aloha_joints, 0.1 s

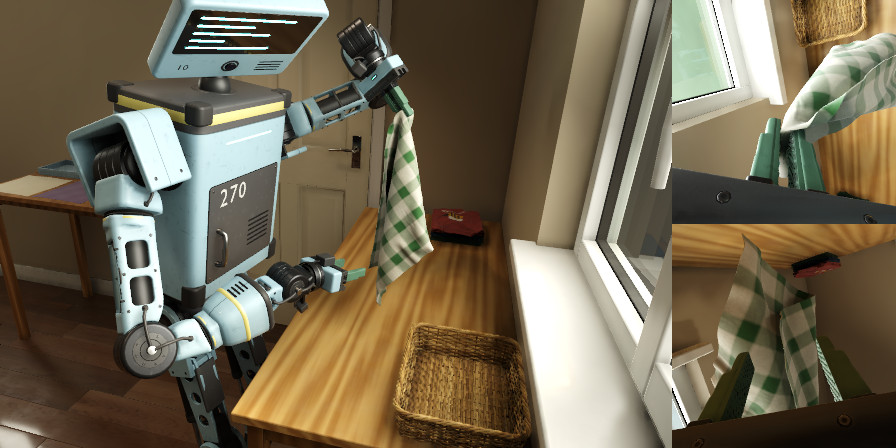R joints 28 26 -63 117 37 -22 -7, 314 101 972, 31 93 -17, -95 32 0, 59. L joints 122 52 -67 126 89 -104 146, 383 225 1338, 64 0 -77, -74 27 -62, 9. Torso joints 517. Base. Camera 731 -885 1508, -39 84 -37, 90 43 3
[2.126, 0.914, -1.165, 2.203, 1.548, -1.815, 2.554, 0.08, 0.482, 0.454, -1.103, 2.050, 0.645, -0.376, -0.117, 0.54, 0.517, 0.000, 0.000, 0.000]

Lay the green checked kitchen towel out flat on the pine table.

[2.148, 0.916, -1.190, 2.200, 1.552, -1.810, 2.565, 0.04, 0.457, 0.427, -1.087, 2.047, 0.612, -0.390, -0.113, 0.54, 0.517, 0.000, 0.000, 0.000]
